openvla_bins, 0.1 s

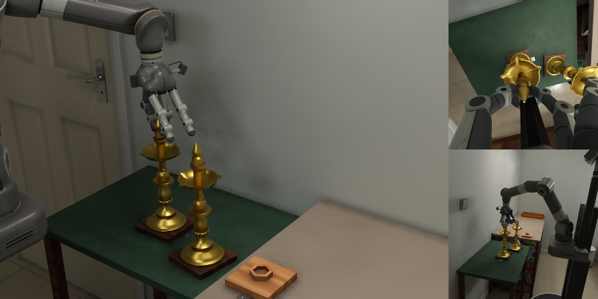R -176 -65 1810, 6 93 37, 56 28 -78, 19, tips 0 -23 176, 30 120 162, 0 20 178, -30 117 163. Base. Camera 1002, -3 -91 -41

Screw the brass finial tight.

128 128 128 129 163 144 7 128 128 128 128 128 128 128 128 128 128 128 128 128 128 128
